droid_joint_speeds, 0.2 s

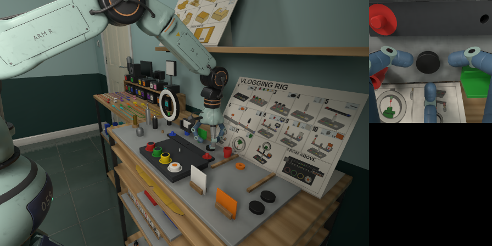R joints -9 49 73 -2 51 -65, 588 100 853, -1 0 -100, 25 97 -1, 50, tips 0 -33 134, 29 16 134, -29 16 134. Torso joints 279. Base. Camera 281 -512 1195, 30 89 -35, 95 -32 1

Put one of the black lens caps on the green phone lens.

[0.03, 0.07, -0.09, 0.04, 0.02, -0.02, 0.65, 0.000, 0.000, 0.000, 0.000, 0.000, 0.000, 0.000, 0.000, 0.000, 0.000, 0.000, 0.000, 0.00]
